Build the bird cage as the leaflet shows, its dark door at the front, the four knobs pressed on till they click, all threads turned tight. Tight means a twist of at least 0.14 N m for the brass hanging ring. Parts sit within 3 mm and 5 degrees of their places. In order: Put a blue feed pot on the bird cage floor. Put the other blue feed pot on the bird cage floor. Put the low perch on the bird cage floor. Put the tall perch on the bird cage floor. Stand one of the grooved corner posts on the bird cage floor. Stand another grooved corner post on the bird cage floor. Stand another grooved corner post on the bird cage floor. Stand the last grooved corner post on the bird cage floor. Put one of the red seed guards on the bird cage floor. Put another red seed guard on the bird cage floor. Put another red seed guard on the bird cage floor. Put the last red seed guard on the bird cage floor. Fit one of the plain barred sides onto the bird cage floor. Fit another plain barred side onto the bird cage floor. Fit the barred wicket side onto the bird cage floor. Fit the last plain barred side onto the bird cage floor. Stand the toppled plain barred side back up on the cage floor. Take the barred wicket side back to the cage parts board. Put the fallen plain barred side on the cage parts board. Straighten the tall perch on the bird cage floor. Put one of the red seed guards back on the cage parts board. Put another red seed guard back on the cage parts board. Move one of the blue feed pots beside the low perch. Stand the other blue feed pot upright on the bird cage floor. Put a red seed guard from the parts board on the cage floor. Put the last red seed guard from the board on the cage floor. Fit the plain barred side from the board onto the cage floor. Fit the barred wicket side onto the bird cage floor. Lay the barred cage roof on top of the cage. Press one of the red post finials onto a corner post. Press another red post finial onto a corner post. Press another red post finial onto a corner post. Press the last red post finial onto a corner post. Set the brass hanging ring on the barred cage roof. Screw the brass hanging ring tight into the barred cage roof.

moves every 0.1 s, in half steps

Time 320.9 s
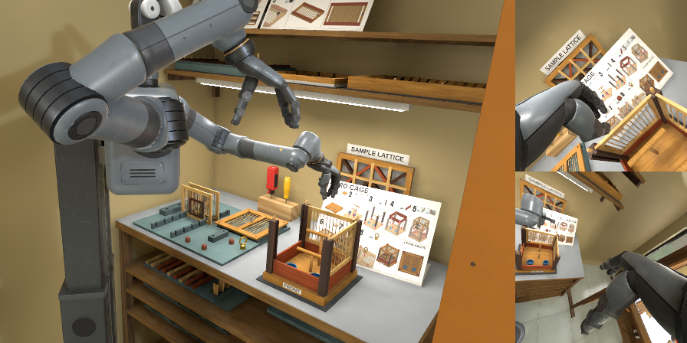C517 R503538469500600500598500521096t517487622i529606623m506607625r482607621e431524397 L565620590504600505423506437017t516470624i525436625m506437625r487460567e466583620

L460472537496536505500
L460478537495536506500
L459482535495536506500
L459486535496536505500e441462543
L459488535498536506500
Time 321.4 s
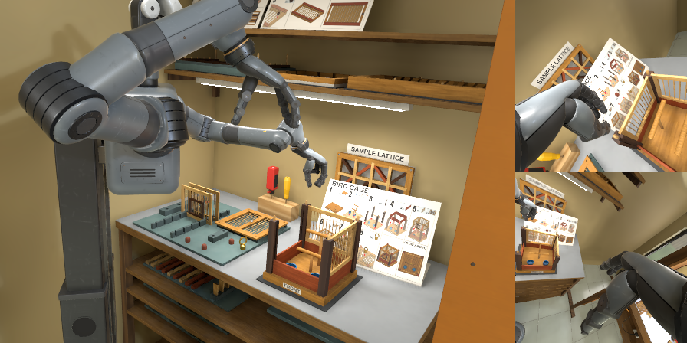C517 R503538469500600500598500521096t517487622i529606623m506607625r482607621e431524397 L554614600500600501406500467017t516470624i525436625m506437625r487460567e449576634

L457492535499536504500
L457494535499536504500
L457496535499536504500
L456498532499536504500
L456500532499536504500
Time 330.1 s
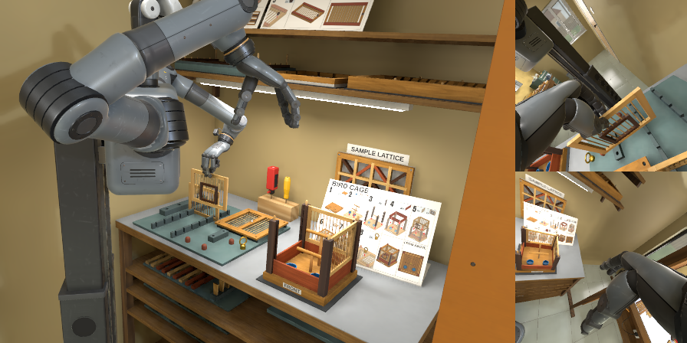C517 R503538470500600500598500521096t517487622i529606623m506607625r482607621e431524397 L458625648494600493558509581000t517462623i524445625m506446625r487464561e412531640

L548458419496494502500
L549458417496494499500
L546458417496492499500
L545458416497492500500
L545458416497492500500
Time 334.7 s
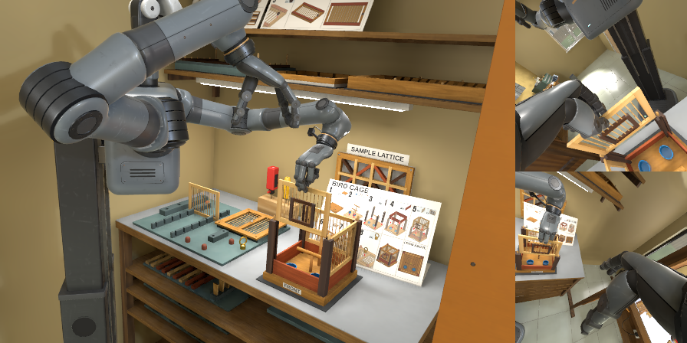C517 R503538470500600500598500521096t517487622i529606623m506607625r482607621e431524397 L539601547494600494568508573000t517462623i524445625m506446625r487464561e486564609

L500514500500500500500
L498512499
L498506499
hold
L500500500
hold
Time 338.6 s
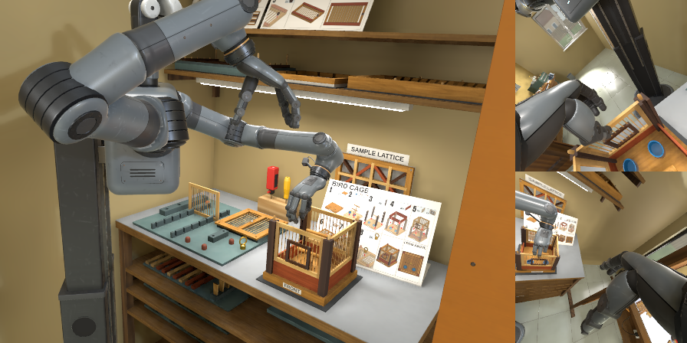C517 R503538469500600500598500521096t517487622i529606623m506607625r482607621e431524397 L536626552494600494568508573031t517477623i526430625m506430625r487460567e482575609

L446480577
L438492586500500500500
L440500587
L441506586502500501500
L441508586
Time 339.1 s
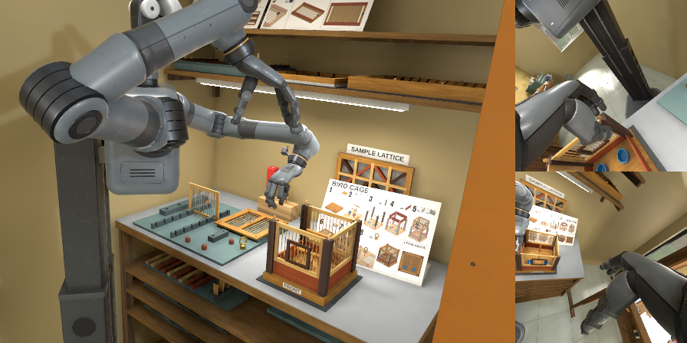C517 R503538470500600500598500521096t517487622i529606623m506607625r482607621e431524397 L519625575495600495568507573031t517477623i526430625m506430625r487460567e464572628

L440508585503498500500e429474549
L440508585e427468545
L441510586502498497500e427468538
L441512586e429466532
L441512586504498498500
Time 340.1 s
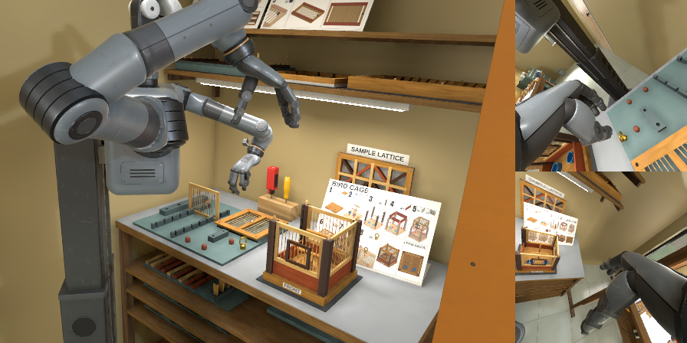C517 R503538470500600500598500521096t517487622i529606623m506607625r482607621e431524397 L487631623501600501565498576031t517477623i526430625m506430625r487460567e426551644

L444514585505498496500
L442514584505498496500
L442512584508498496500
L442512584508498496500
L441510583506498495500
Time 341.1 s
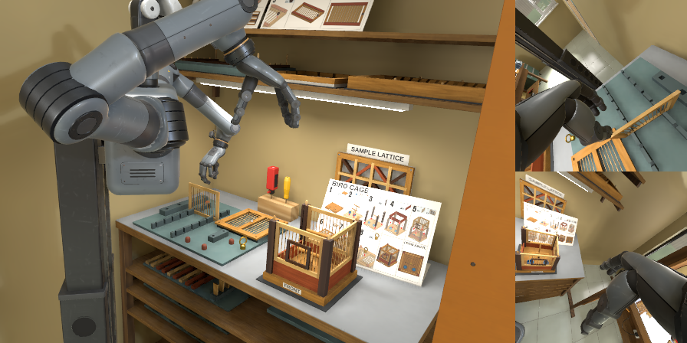C517 R503538470500600500598500521096t517487622i529606623m506607625r482607621e431524397 L454638670511598514562482577031t517477623i526430625m506430625r487460567e414530640

L446522572506498495500
L454532558506500495500
L474536535
L490534513503500500500
L500520500
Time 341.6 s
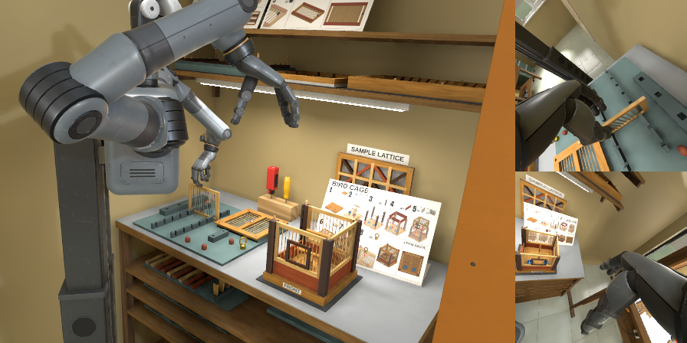C517 R503538470500600500598500521096t517487622i529606623m506607625r482607621e431524397 L446646681514597518561478576031t517477623i526430625m506430625r487460567e413535641

L501506498
hold
hold
hold
hold
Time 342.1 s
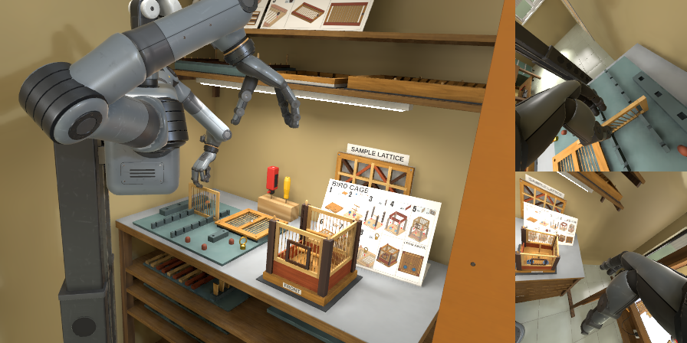C517 R503538469500600500598500521096t517487622i529606623m506607625r482607621e431524397 L446646681514597518561477576031t517477623i526430625m506430625r487460567e413535641

hold
hold
L498518499
L498534499
L500538500
L502530501
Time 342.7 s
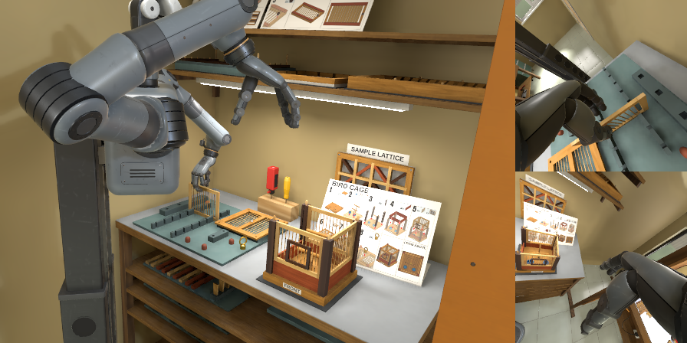C517 R503538469500600500598500521096t517487622i529606623m506607625r482607621e431524397 L446652681514597518561477576031t517477623i526430625m506430625r487460567e413540642

L500518500
hold
hold
hold
Lt501494501i499506500m500507500
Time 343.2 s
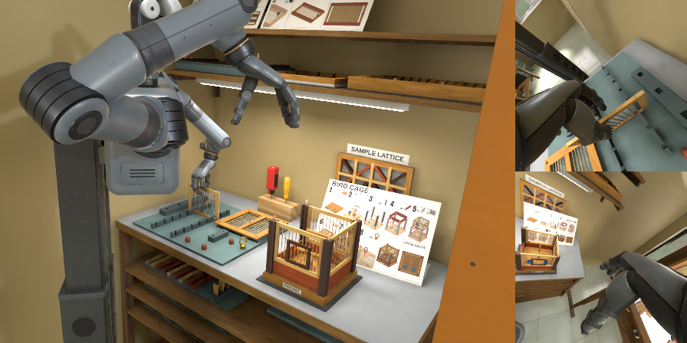C517 R503538469500600500598500521096t517487622i529606623m506607625r482607621e431524397 L446654681514597518561477576031t517477623i526430625m506430625r487460567e413542642

Lt501490501i499509499m500510498
Li499510498m500511497
Li499510498m500511497
Li499510498m500510497
Li499509498m500509497
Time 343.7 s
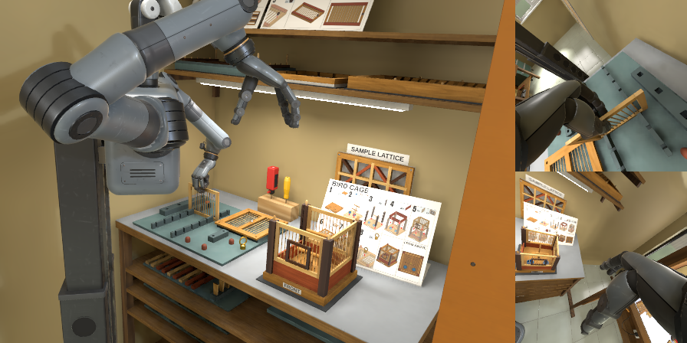C517 R503538470500600500598500521096t517487622i529606623m506607625r482607621e431524397 L446654681514597518561477576007t518468624i524444623m506445622r487460567e413542642

Li499508497
Lt501498498i499507497m500508496
Lt501495497i499509496m500509495
Lt501492497i499509497m500509495
Lt502488497i499509497
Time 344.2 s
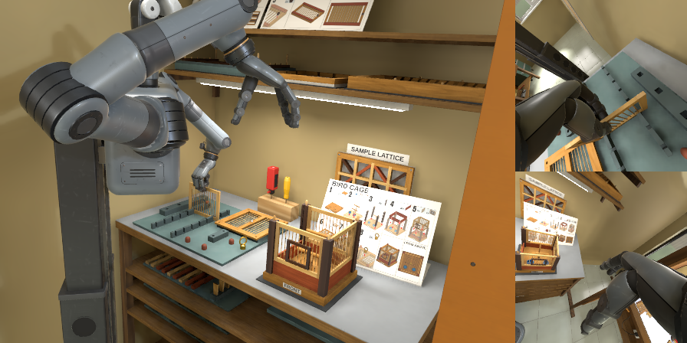C517 R503538470500600500598500521096t517487622i529606623m506607625r482607621e431524397 L446654681514597518561477576002t518472624i524453620m506453618r487460567e413542642

Lt503483496i499507497m500505497
Lt503481496i500505497m500502499r500505499
Li500502498m500499500
Li500500499m500497501r500505499
Li500500499m500497501r500503501
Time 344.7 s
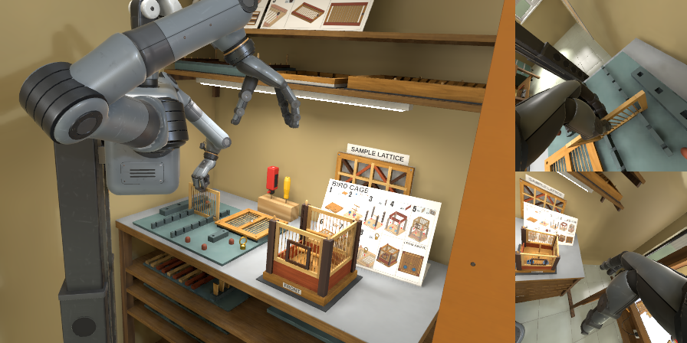C517 R503538470500600500598500521096t517487622i529606623m506607625r482607621e431524397 L446654681514597518561477576002t519468624i524449622m506449620r487466566e413542642

Li500502498
Li500506496m500502499
hold
hold
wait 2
L500480500
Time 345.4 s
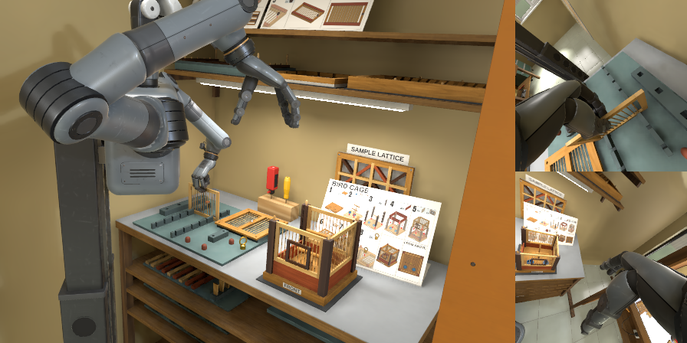C517 R503538470500600500598500521096t517487622i529606623m506607625r482607621e431524397 L446654681514597518561477576002t519466624i524448621m506448620r488467567e413542642

L501458498500498500500
L508442489500494500500
L517438473500490500500
L534442451501482498500
L550450430501472498500
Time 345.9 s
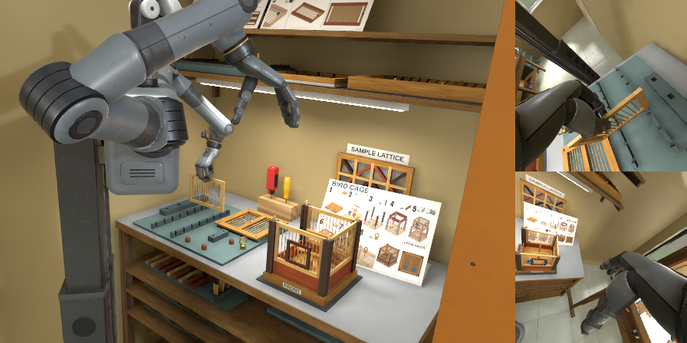C517 R503538470500600500598500521096t517487622i529606623m506607625r482607621e431524397 L452639673513597521552476582002t519466624i524448621m506448620r488467567e413528640

L558458421501468498500
L561464418501468498500
L562468419500468500500
L561468421500466500500
L564466421501466498500
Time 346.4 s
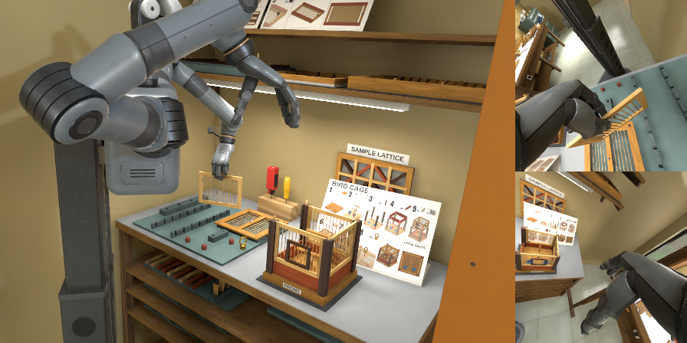C517 R503538470500600500598500521096t517487622i529606623m506607625r482607621e431524397 L468629651506596526523474594002t519466624i524448621m506448620r488467567e414519636

L564466421500468500500
L566466422500468500500
L566466424500468500500
L568464426500468500500
L568464426498466499500
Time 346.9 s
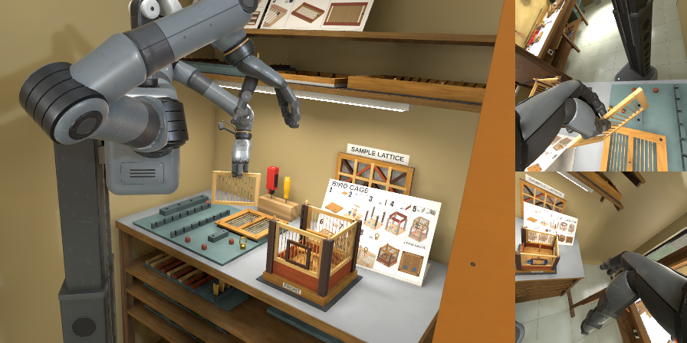C517 R503538469500600500598500521096t517487622i529606623m506607625r482607621e431524397 L487619630497596527494473596002t519466624i524448621m506448620r488467567e414520637

L568464426500466497500
L566464427500466500500
L569462427498466499500e522560521
L571462428498466499500
L571464431498466499500
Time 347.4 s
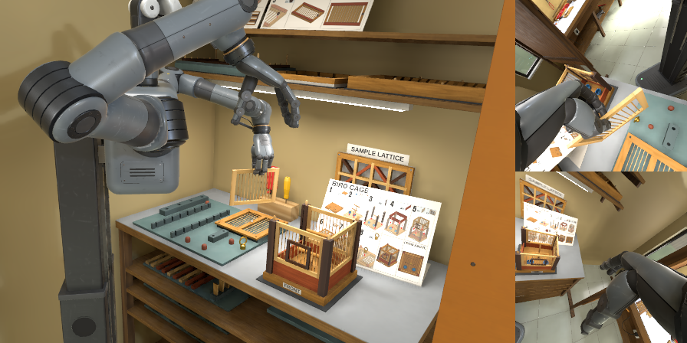C517 R503538470500600500598500521096t517487622i529606623m506607625r482607621e431524397 L505609610489596525464473589002t519466624i524448621m506448620r488467567e420536642

L570464432498466499500
L570460432498466499500
L572458434500466497500
L572456434498468496500
L571458435497468498500
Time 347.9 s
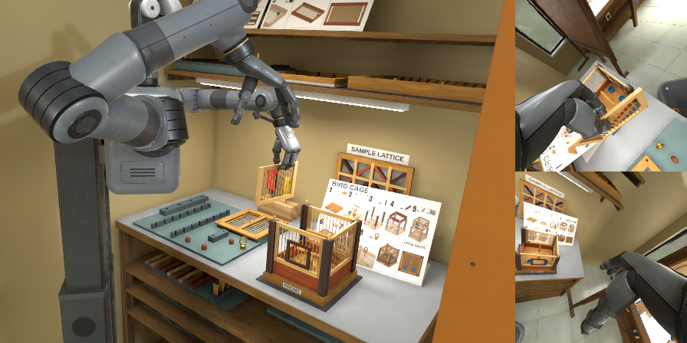C517 R503538470500600500598500521096t517487622i529606623m506607625r482607621e431524397 L525598591483597519437475574002t519466624i524448621m506448620r488467567e438552642

L569470441497470498500
L561482448498474496500
L538504466500484497500
L516522485498494499500
L502518497498498499500
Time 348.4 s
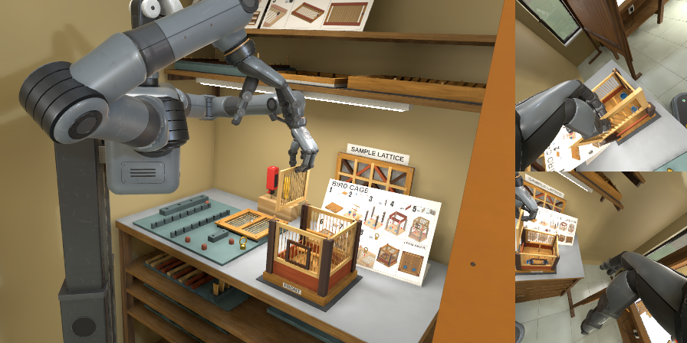C517 R503538469500600500598500521096t517487622i529606623m506607625r482607621e431524397 L537598581481597515426476563002t519466624i524448621m506448620r488467567e453558637

L498508503
hold
L500500500
hold
hold
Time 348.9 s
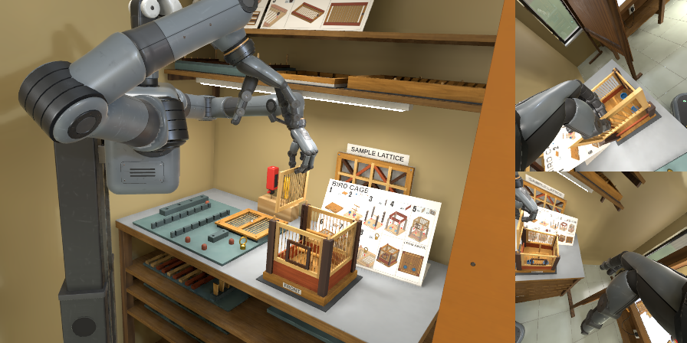C517 R503538469500600500598500521096t517487622i529606623m506607625r482607621e431524397 L536598581482597515426477563002t519466624i524448621m506448620r488467567e453559637

hold
hold
hold
hold
L497506500500500497500
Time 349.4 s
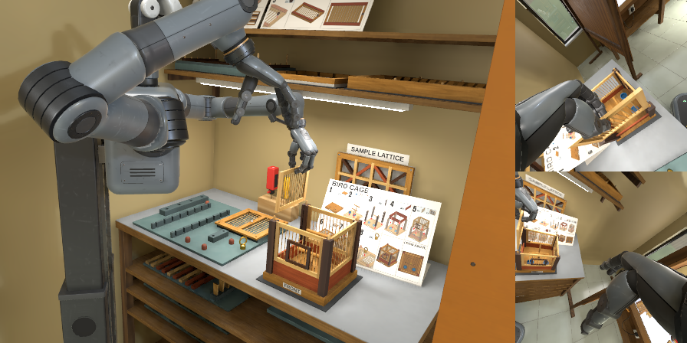C517 R503538470500600500598500521096t517487622i529606623m506607625r482607621e431524397 L536598581482597515426477563002t519466624i524448621m506448620r488467567e453559637

L497510500501502496500
L497512500502502494500
L496510502501502496500
L497506500500502497500
hold
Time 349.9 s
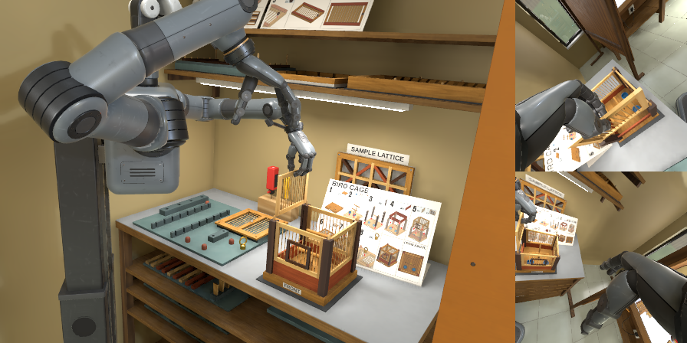C517 R503538470500600500598500521096t517487622i529606623m506607625r482607621e431524397 L536601582486598515426480564002t519466624i524448621m506448620r488467567e450559638

hold
hold
hold
hold
L499504502
L499510502
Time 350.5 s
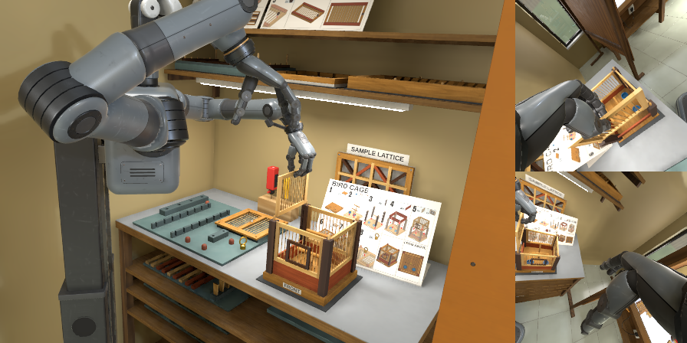C517 R503538470500600500598500521096t517487622i529606623m506607625r482607621e431524397 L536601582486598515426479564002t519466624i524448621m506448620r488467567e450560638

L500514500
L501512498
L500512500
L498512499
L498508499
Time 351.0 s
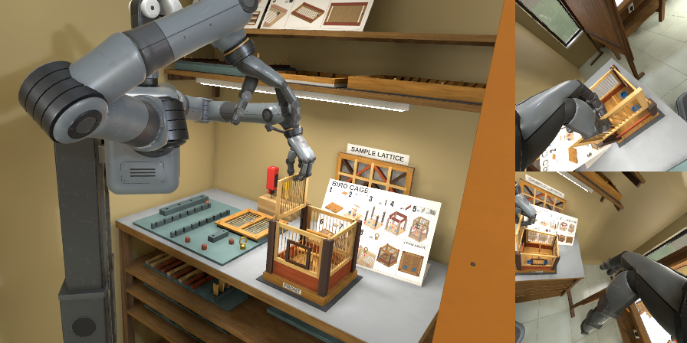C517 R503538470500600500598500521096t517487622i529606623m506607625r482607621e431524397 L536605581486598515426479564002t519466624i524448621m506448620r488467567e450561638

hold
hold
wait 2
L500522500
L500546500
L500566500e494520498
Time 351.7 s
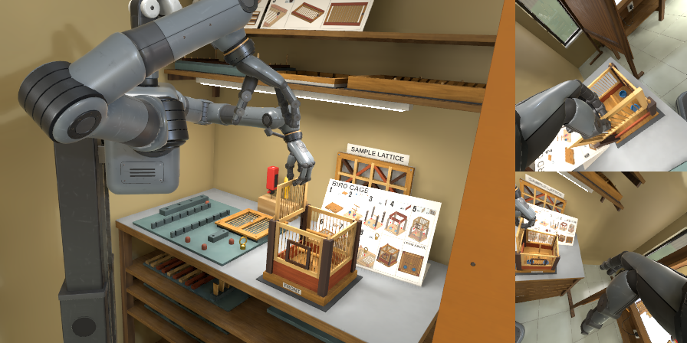C517 R503538469500600500598500521096t517487622i529606623m506607625r482607621e431524397 L535610581486598516426479564002t519466624i524448621m506448620r488467567e449563638

L502578501
L502586501
L500584500
L498570499
L498556499
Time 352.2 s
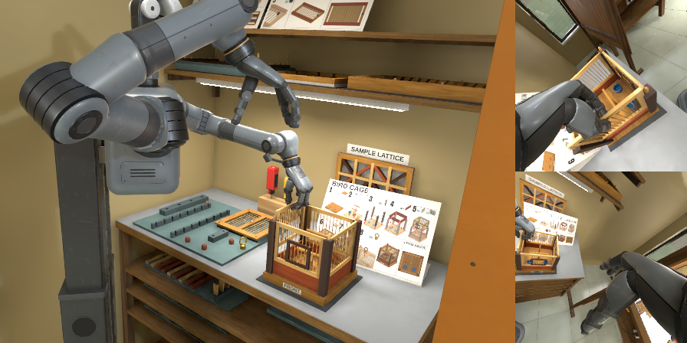C517 R503538470500600500598500521096t517487622i529606623m506607625r482607621e431524397 L536632582486598515426479564002t519466624i524448621m506448620r488467567e448572636

L500540500
L500528500
L500514500
hold
hold
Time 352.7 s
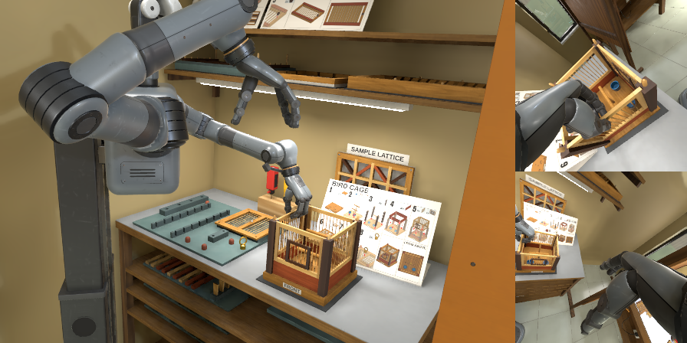C517 R503538469500600500598500521096t517487622i529606623m506607625r482607621e431524397 L536638581486598516426479564002t519466624i524448621m506448620r488467567e448575634

hold
Lt501493498i500502500m500502499
L500498500t501500500i500501500m500501500
L500480500t500501500i500499500m500499500
L500458500t500501500i500498500m500498500
L500452500t500501500i500497500m500497500
L500460500t500502500i500497500m500497500
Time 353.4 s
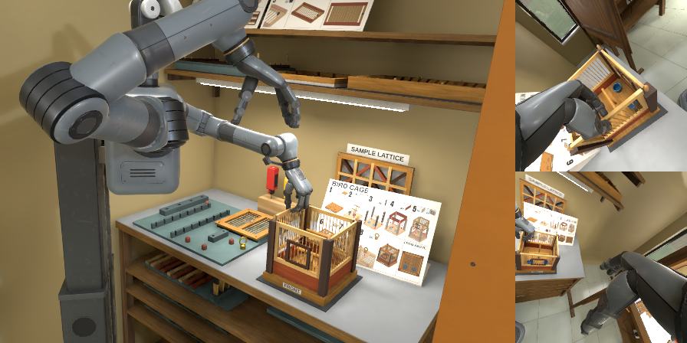C517 R503538470500600500598500521096t517487622i529606623m506607625r482607621e431524397 L536631581486598516426480564006t519469624i524445621m506446620r488467567e448572636

L499478502t499509499i501489502m500489502r500497500
Li501487502m500487503r500496500
Lt498506499i501489502m500488503r500496501
Lm500493502r500496500
Lt499501500i500497501
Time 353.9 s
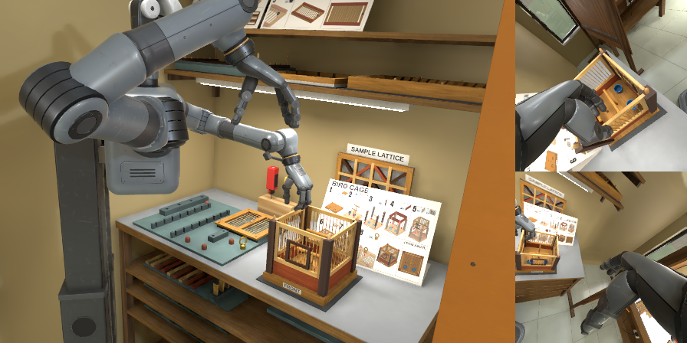C517 R503538470500600500598500521096t517487622i529606623m506607625r482607621e431524397 L536629582486598516426479564029t517477623i526431624m506431624r487462568e448570636

Lt499504501i500494502m500502498r500498499
Lt499515502i501483503m500516487
Lt500524501i503472501m500523471
Lt501527499i503472498m500519462
Lt501523497i502481497m500509470
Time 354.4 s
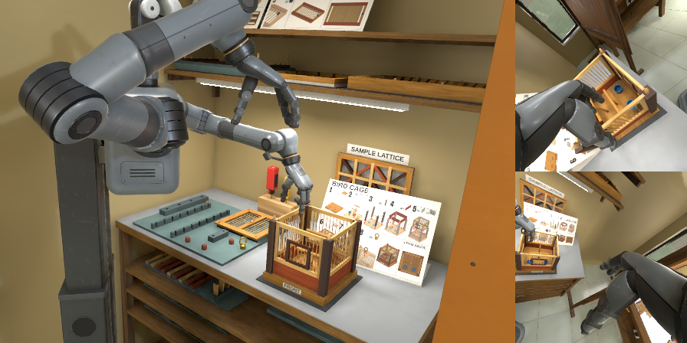C517 R503538470500600500598500521096t517487622i529606623m506607625r482607621e431524397 L535629582486598516426479564055t517500625i528403626m506453595r487460567e448570636

Lt500513497m500503481
hold
Lm500501495
hold
hold
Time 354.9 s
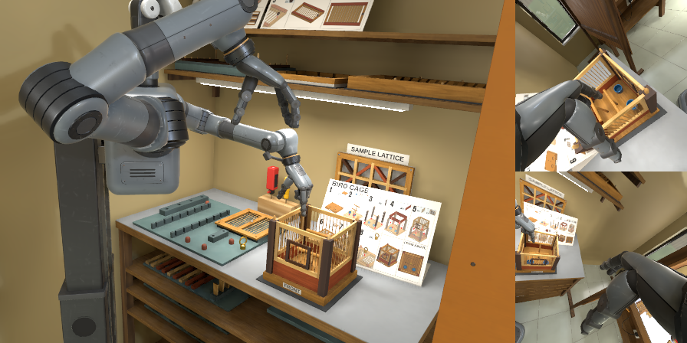C517 R503538470500600500598500521096t517487622i529606623m506607625r482607621e431524397 L536629582486598516426479564070t517513622i529396624m506456575r487460567e448570636

hold
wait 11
L489502522498496499500t500491502i500504501
L477506548495494496500t500485502i499509501
L466514572495492494500t500484497i499511500
L460520587493490492500t500488494i499509499
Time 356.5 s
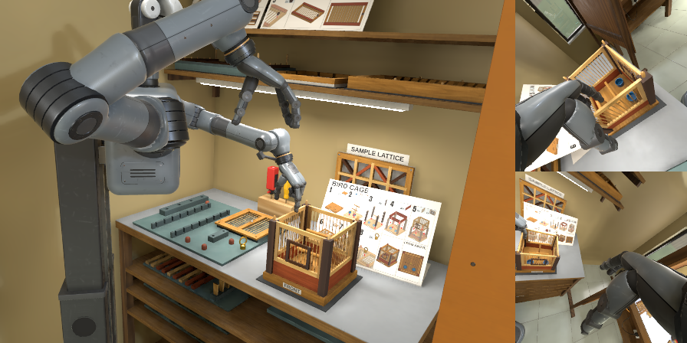C517 R503538469500600500598500521096t517487622i529606623m506607625r482607621e431524397 L530631593489599512422484561048t517496622i528407625m506456575r487460567e439567640

L457528595493490492500t500490488i499508494e427454521
L460538595493490492500t500488487e438456513
L458550601495490496500t500489490i499510503
R500500507 L453564610498488499500t500490495
L453580617500488503500t500501501i498522503
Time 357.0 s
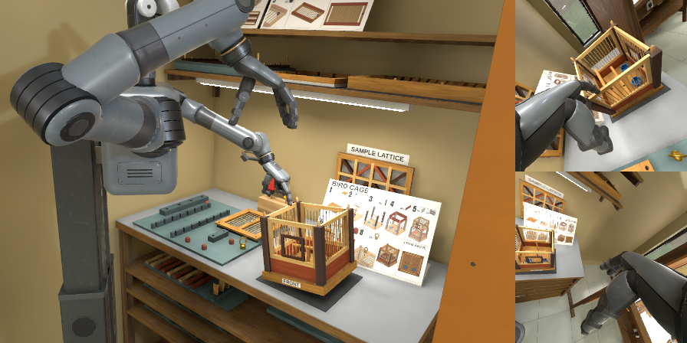C517 R502538467500600501598500521096t517487622i529606623m506607625r482607621e431524397 L521637615501600502417500555045t517480608i530381616m506456575r487460567e423555643

L455590618501488508500t500497502i496541503m500500498r500499498
L455598618503490512500t501490500i495555502m500500497r500500497
L454606615505490516500t501483497i495556498m500500497r500500497
R518502509 L470594605505490514500t501489498i497533497m500500497r500500497
L474556598505492506500t501491494i500510486m500500497r500500497
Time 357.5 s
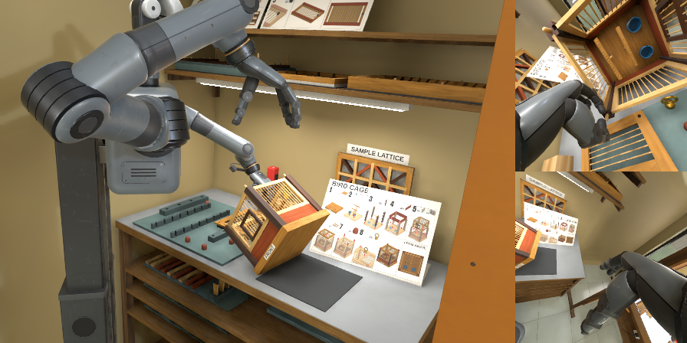C517 R504538471500600500598500522096t517487622i529606623m506607625r482607621e431524397 L511656644500600499413501549002t518467608i525441616m506456571r487460563e416560642

L463546590503494502500t499501500i500497495m500500503r500500504
L462544581500494500500t499507501i501492496
R492498494 L469554569t499511502i501490501r500500504
L480564557501496498500e521550486
L492560534
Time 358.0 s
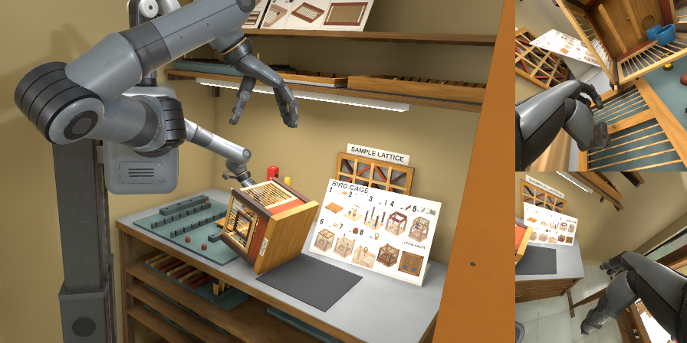C517 R502538469500600500598500521096t517487622i529606623m506607625r482607621e431524397 L502671663501600499411501545015t517475607i526432609m506456574r487460567e419573639

R506502505 L499544512
L497522500502500501500
hold
hold
hold
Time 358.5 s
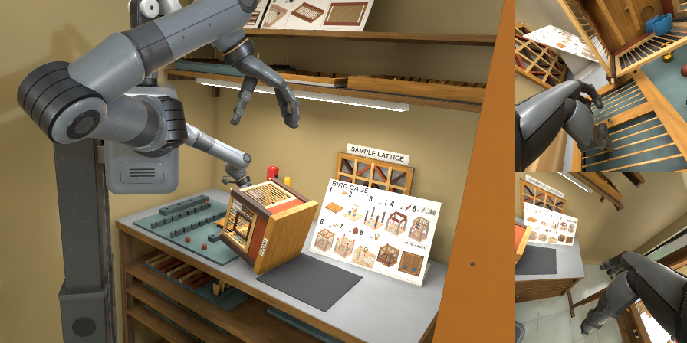C517 R503538469500600500598500521096t517487622i529606623m506607625r482607621e431524397 L502675663501600500411501545016t517476607i526431609m506456575r487460567e421577637

L502502501
hold
hold
hold
hold
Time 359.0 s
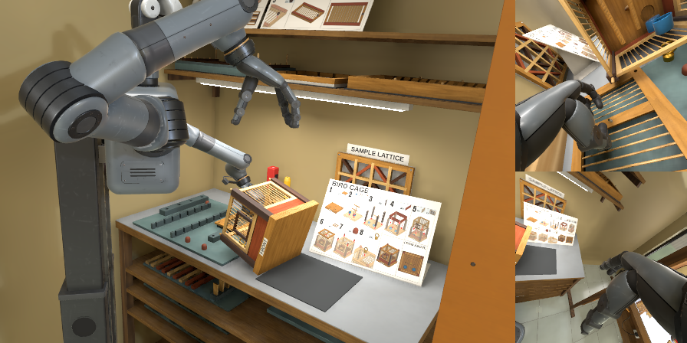C517 R503538470500600500598500521096t517487622i529606623m506607625r482607621e431524397 L502675663501600500411501545016t517476607i526431609m506456575r487460567e421577637

hold
L494488505
L486474512
L481464516
L478462516
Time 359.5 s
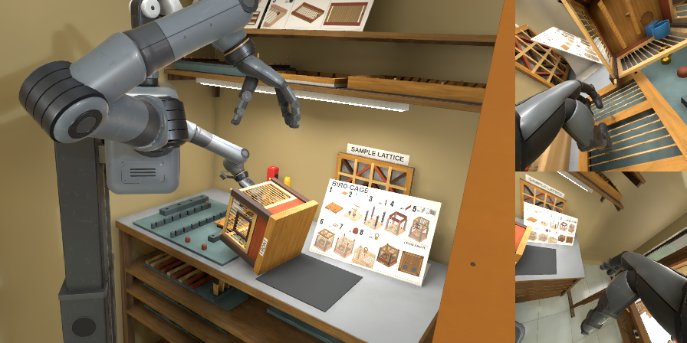C517 R503538470500600500598500521096t517487622i529606623m506607625r482607621e431524397 L499669666501600500411501545016t517476607i526431609m506456575r487460567e418573639

L482468511
L488476509
L494490505
hold
hold
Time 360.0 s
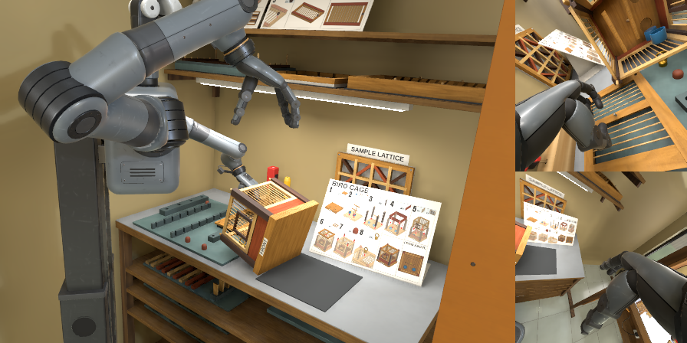C517 R503538470500600500598500521096t517487622i529606623m506607625r482607621e431524397 L497665668501600500411501545016t517476607i526431609m506456575r487460567e415569640

hold
hold
Lt500503504i500496505m500500504
Lt499512513i501485514m500498521
Lt500522516i502472515m500477542
Lt500527511i503469508m500445544
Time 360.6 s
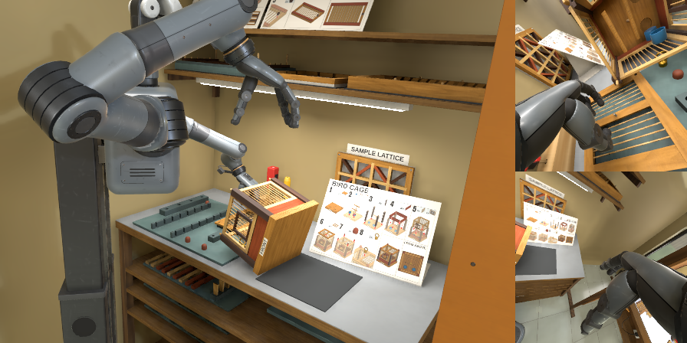C517 R503538470500600500598500521096t517487622i529606623m506607625r482607621e431524397 L497665668501600499411501545037t517488620i527414623m506453598r487460567e415569640

Lt500525502m500446527
L500498500t500515498m500460507
Li500497499m500482499
Lt500503499i500499500
hold
